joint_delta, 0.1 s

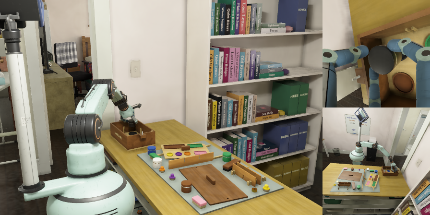R joints 29 68 45 -26 23 -141, 703 -465 910, 47 -49 -73, -50 54 -68, 41, tips 0 -22 143, 29 11 145, -29 12 145. Torso joints 304. Base. Camera -1238 246 1586, 87 -41 -28, -43 -90 -1

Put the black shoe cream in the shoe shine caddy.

R500547451504502497485t500500499i485497495m515497495
